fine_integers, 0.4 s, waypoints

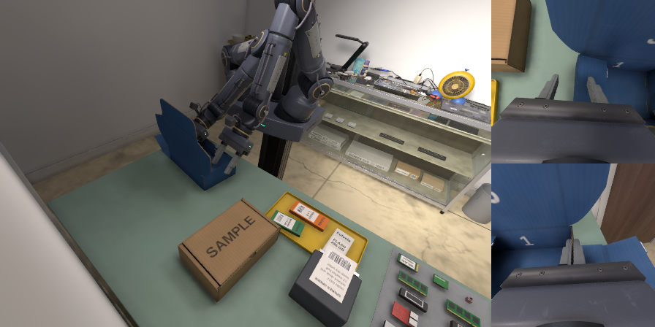R 505 -118 873, 89 -12 -44, -13 -99 0, 2. L 509 117 910, 61 -10 -79, -16 -99 0, 56. Base. Camera 958 497 1405, -66 -42 -63, -60 80 10
50461,-11795,87276,25954,-1733,16269,201,50932,11734,90960,29145,-2283,9996,5619,0,0,0

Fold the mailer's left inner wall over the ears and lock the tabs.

50495,-11626,86944,25694,-1612,16598,6,51332,11534,89360,29203,-2153,10025,3021,-3,39,2
